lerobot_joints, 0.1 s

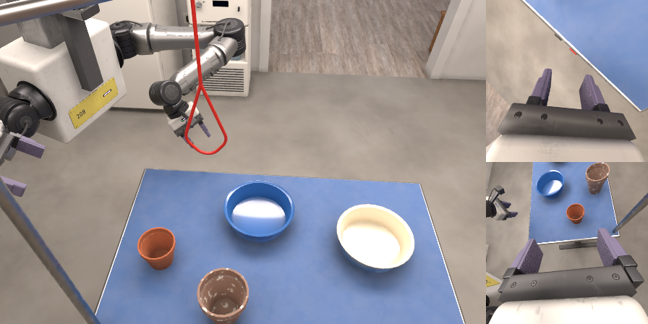R joints 6 71 54 138 -76 92 22, 310 -388 338, 73 38 -57, 42 -90 -6, 94. L joints 96 24 -95 128 -116 97 60, 438 52 119, 51 8 -86, -56 -72 -40, 50. Torso joints 406. Base. Camera 958 -680 924, -31 62 -72, 90 44 0
{"right_j1.pos": 5.8, "right_j2.pos": 70.7, "right_j3.pos": 54.1, "right_j4.pos": 137.7, "right_j5.pos": -75.8, "right_j6.pos": 91.5, "right_j7.pos": 22.3, "right_grip.pos": 100, "left_j1.pos": 95.6, "left_j2.pos": 24.4, "left_j3.pos": -94.8, "left_j4.pos": 127.7, "left_j5.pos": -116.1, "left_j6.pos": 96.7, "left_j7.pos": 60.3, "left_grip.pos": 53, "t1.pos": 406.4, "forward.pos": 0.0, "left.pos": 0.0, "turn_left.pos": 0.0}

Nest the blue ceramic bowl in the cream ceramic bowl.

{"right_j1.pos": 5.8, "right_j2.pos": 70.7, "right_j3.pos": 54.1, "right_j4.pos": 137.8, "right_j5.pos": -75.7, "right_j6.pos": 91.6, "right_j7.pos": 22.4, "right_grip.pos": 100, "left_j1.pos": 95.6, "left_j2.pos": 24.5, "left_j3.pos": -94.8, "left_j4.pos": 127.9, "left_j5.pos": -116.1, "left_j6.pos": 96.8, "left_j7.pos": 60.3, "left_grip.pos": 53, "t1.pos": 406.4, "forward.pos": 43.6, "left.pos": 17.4, "turn_left.pos": -7.1}
